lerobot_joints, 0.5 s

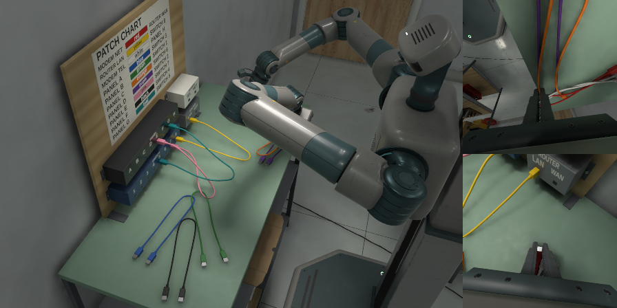R joints 92 61 -108 111 -105 50 -158, 632 -316 16, 36 23 -90, 54 -84 0, 14. L joints 101 -13 -115 101 -98 30 22, 390 -318 36, -7 -54 -84, 99 -14 1, 4. Torso joints 632. Base. Camera 211 977 1054, 24 -70 -67, -94 -34 2
{"right_j1.pos": 92.3, "right_j2.pos": 61.3, "right_j3.pos": -108.4, "right_j4.pos": 110.8, "right_j5.pos": -104.6, "right_j6.pos": 50.4, "right_j7.pos": -158.0, "right_grip.pos": 11, "left_j1.pos": 101.1, "left_j2.pos": -13.1, "left_j3.pos": -114.7, "left_j4.pos": 101.0, "left_j5.pos": -97.9, "left_j6.pos": 30.0, "left_j7.pos": 22.4, "left_grip.pos": 3, "t1.pos": 632.5, "forward.pos": 0.0, "left.pos": 0.0, "turn_left.pos": 0.0}

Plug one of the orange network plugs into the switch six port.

{"right_j1.pos": 92.3, "right_j2.pos": 61.3, "right_j3.pos": -108.4, "right_j4.pos": 110.8, "right_j5.pos": -104.7, "right_j6.pos": 50.4, "right_j7.pos": -157.9, "right_grip.pos": 0, "left_j1.pos": 101.1, "left_j2.pos": -11.4, "left_j3.pos": -113.7, "left_j4.pos": 102.3, "left_j5.pos": -99.1, "left_j6.pos": 29.0, "left_j7.pos": 23.1, "left_grip.pos": 0, "t1.pos": 632.5, "forward.pos": 0.1, "left.pos": 0.0, "turn_left.pos": 0.0}
